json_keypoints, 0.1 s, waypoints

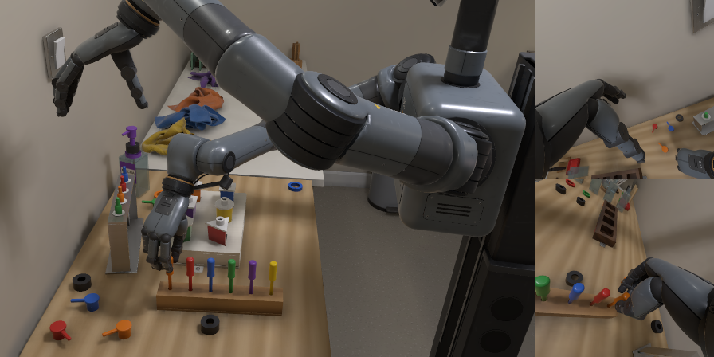R 559 140 113, 0 0 -100, 27 96 0, 14, tips 17 31 123, 25 63 125, 6 61 124, -13 40 66. L 639 201 462, 0 0 -100, -94 -34 0, 96, tips 17 13 122, 29 -106 123, 6 -107 125, -18 -107 121. Base. Camera 278 961 764, 10 -88 -47, -99 -14 6
{"right": {"points": [558.9, 140.0, 232.9, 553.9, 123.3, 112.9, 563.3, 156.1, 112.8], "thumb": [16.7, 31.1, 123.5], "index": [24.9, 62.6, 124.5], "middle": [5.6, 61.0, 124.4], "ring": [-13.1, 40.2, 66.4]}, "left": {"points": [638.6, 200.7, 582.0, 584.7, 180.7, 461.8, 693.7, 220.5, 462.2], "thumb": [16.9, 12.6, 122.0], "index": [29.1, -106.0, 123.5], "middle": [5.6, -106.9, 124.6], "ring": [-18.0, -107.0, 121.0]}, "base": [0.0, 0.0, 0.000]}

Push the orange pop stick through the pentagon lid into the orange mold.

{"right": {"points": [557.5, 139.7, 230.7, 555.2, 128.4, 110.7, 561.5, 151.3, 110.7], "thumb": [16.7, 35.1, 123.5], "index": [24.8, 56.4, 124.5], "middle": [5.6, 54.5, 124.6], "ring": [-13.2, 40.2, 66.5]}, "left": {"points": [638.3, 200.4, 582.1, 584.4, 180.6, 461.9, 693.5, 220.1, 462.4]}, "base": [0.7, 0.0, 0.000]}
